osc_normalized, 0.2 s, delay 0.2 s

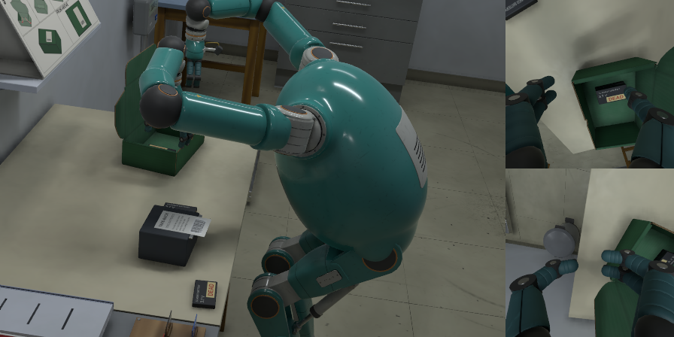R 473 -197 137, 2 0 -100, -37 93 0, 30, tips 0 -24 130, 12 23 131, -12 23 131. L 438 125 118, 1 -1 -100, 95 -32 1, 102, tips 0 60 145, 12 -59 147, -12 -59 147. Base. Camera -104 1819 972, 15 -87 -46, -97 -23 11

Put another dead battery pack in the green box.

[0.000, 0.000, 0.000, 0.000, 0.000, 0.000, 0.53, 0.000, 0.000, 0.000, 0.000, 0.000, 0.000, 0.000, 0.000, 0.000, -0.115, 0.307, 0.023, 0.001, 0.001, -0.267, -0.65, 0.000, 0.000, 0.000, 0.000, 0.000, 0.000, 0.000, 0.000, 0.000, 0.000, 0.000, 0.000]
